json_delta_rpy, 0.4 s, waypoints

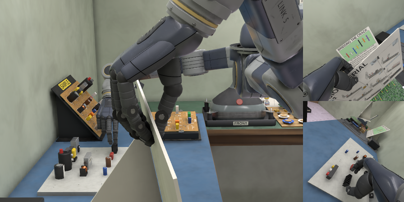R 592 -152 64, -2 5 -100, -25 97 5, 47, tips 15 16 124, 23 78 126, 7 78 126, -10 40 66, -22 39 59. L 170 716 377, -3 -10 -99, -97 -24 5, 0, tips 16 -40 123, 21 -52 125, 4 -50 124, -12 -48 122, -28 -50 109. Base. Camera 7 1209 531, 30 -93 -22, -95 -30 -3

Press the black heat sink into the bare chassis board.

{"right": {"position": {"x": 0.0, "y": 0.0, "z": -20.0}, "rotation": {"roll": 0.1, "pitch": -0.3, "yaw": -0.4}, "grip": 0.38, "thumb": {"thumb_x": 0.0, "thumb_y": 6.0, "thumb_z": 0.0}, "index": {"index_x": 0.0, "index_y": -5.0, "index_z": 0.0}, "middle": {"middle_x": 0.0, "middle_y": -6.0, "middle_z": 0.0}, "ring": {"ring_x": 0.0, "ring_y": 0.0, "ring_z": 0.2}, "little": {"little_x": 0.9, "little_y": 0.7, "little_z": 0.6}}, "left": {"position": {"x": 0.5, "y": -0.6, "z": 0.3}, "thumb": {"thumb_x": 2.3, "thumb_y": -33.6, "thumb_z": -18.9}, "index": {"index_x": -2.8, "index_y": 22.6, "index_z": -12.3}, "middle": {"middle_x": 1.2, "middle_y": 8.6, "middle_z": -4.9}, "ring": {"ring_x": 0.9, "ring_y": 5.1, "ring_z": -2.6}, "little": {"little_x": 0.1, "little_y": 0.0, "little_z": 0.0}}, "base": {"forward": 0.3, "left": 0.5, "turn_left": 0.0}}
